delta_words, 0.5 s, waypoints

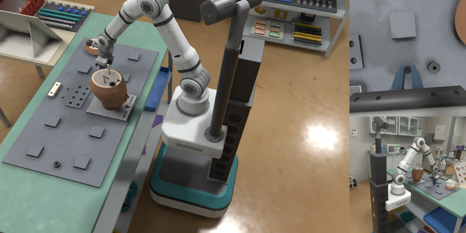R -342 1256 1264, -25 97 6, 25 1 97, 13. Base. Camera 1293, 2 79 61, 100 -3 0

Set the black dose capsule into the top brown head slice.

R right 16 up 62 near 16 tipaway 0 close 3 B500500500
